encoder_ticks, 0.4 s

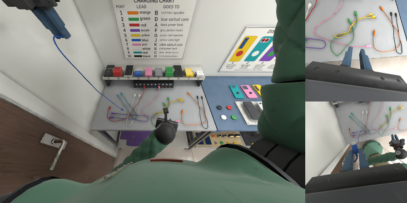R joints 131 9 -98 109 119 -80 105, 522 200 1407, 16 -3 -99, -17 -99 0, 15. L joints 1 7 -62 136 -21 -94 31, 401 -150 945, 61 -28 -74, -41 -91 1, 21. Torso joints 801. Base. Head -9 54. Camera 131 -12 1549, 57 -10 -82, -16 -99 0
3541,2145,937,3292,3405,1139,3243,15,2058,2131,1344,3595,1813,973,2398,21,801,0,0,2048,1941,2666

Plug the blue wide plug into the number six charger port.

3540,2125,943,3280,3407,1140,3252,0,2058,2131,1344,3595,1813,973,2398,21,801,0,0,2048,1942,2666
